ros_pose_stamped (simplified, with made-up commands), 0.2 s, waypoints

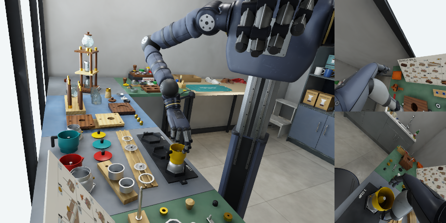R 247 -209 130, 0 0 -100, 53 85 0, 78, tips 15 0 124, 24 93 126, 6 94 126, -10 40 66, -21 39 60. L 631 38 535, 0 0 -100, -100 0 0, 96, tips 15 12 123, 21 -106 124, 4 -106 125, -13 -107 122, -28 -104 102. Base. Camera 949 85 538, -83 -43 -35, -50 86 11
right_pose: {position: {x: 0.2471, y: -0.2095, z: 0.1301}, orientation: {x: 0.273, y: 0.962, z: -0.002, w: 0.002}}
right_gripper: {position: 0.0780}
right_thumb: {thumb_x: 0.0148, thumb_y: 0.0004, thumb_z: 0.1244}
right_index: {index_x: 0.0238, index_y: 0.0933, index_z: 0.1256}
right_middle: {middle_x: 0.0065, middle_y: 0.0936, middle_z: 0.1255}
right_ring: {ring_x: -0.0096, ring_y: 0.0403, ring_z: 0.0660}
right_little: {little_x: -0.0215, little_y: 0.0391, little_z: 0.0598}
left_pose: {position: {x: 0.6314, y: 0.0378, z: 0.5353}, orientation: {x: -0.708, y: 0.707, z: 0.001, w: 0.000}}
left_gripper: {position: 0.0960}
left_thumb: {thumb_x: 0.0151, thumb_y: 0.0120, thumb_z: 0.1231}
left_index: {index_x: 0.0211, index_y: -0.1057, index_z: 0.1242}
left_middle: {middle_x: 0.0040, middle_y: -0.1062, middle_z: 0.1253}
left_ring: {ring_x: -0.0125, ring_y: -0.1069, ring_z: 0.1215}
left_little: {little_x: -0.0281, little_y: -0.1044, little_z: 0.1022}
base: {forward: 0.0000, left: 0.0000, turn_left: 0.000}

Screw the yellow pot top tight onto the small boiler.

right_pose: {position: {x: 0.2473, y: -0.2106, z: 0.1322}, orientation: {x: 0.106, y: 0.994, z: -0.001, w: 0.002}}
right_gripper: {position: 0.0779}
right_thumb: {thumb_x: 0.0147, thumb_y: -0.0002, thumb_z: 0.1244}
right_index: {index_x: 0.0238, index_y: 0.0931, index_z: 0.1256}
right_middle: {middle_x: 0.0060, middle_y: 0.0941, middle_z: 0.1255}
right_ring: {ring_x: -0.0097, ring_y: 0.0396, ring_z: 0.0655}
right_little: {little_x: -0.0212, little_y: 0.0392, little_z: 0.0592}
left_pose: {position: {x: 0.6302, y: 0.0394, z: 0.5362}, orientation: {x: -0.707, y: 0.707, z: 0.001, w: 0.000}}
base: {forward: 0.0001, left: 0.0000, turn_left: 0.000}
